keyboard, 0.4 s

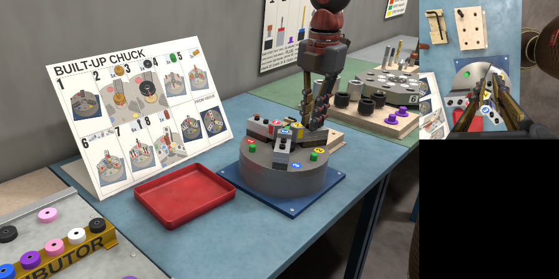R 242 355 774, 0 100 0, 68 0 -74, 17. Camera 507, 0 47 88, 100 -1 0

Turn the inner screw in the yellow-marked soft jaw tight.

> a1 q3 x8
